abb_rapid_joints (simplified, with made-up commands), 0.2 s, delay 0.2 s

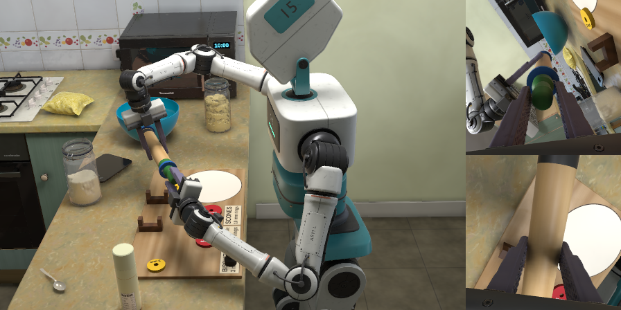R joints 107 28 -98 76 -69 103 124, 490 -177 154, -19 -5 -98, -95 -24 20, 43. L joints 16 31 -21 114 -75 48 -170, 447 4 162, 24 -97 1, 37 8 -93, 36. Torso joints 391. Base. Camera 413 1594 1074, -8 -88 -47, -99 11 -4
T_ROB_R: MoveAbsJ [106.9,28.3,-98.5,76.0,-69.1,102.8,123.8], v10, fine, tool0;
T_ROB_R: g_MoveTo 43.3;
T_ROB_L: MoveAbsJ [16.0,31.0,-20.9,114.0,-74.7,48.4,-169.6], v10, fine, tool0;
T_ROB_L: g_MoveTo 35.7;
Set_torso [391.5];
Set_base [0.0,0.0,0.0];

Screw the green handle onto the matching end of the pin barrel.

T_ROB_R: MoveAbsJ [107.7,30.7,-98.1,80.2,-70.6,100.3,125.5], v100, fine, tool0;
T_ROB_R: g_MoveTo 33.3;
T_ROB_L: MoveAbsJ [17.3,34.3,-24.0,114.5,-72.1,45.0,-139.2], v80, fine, tool0;
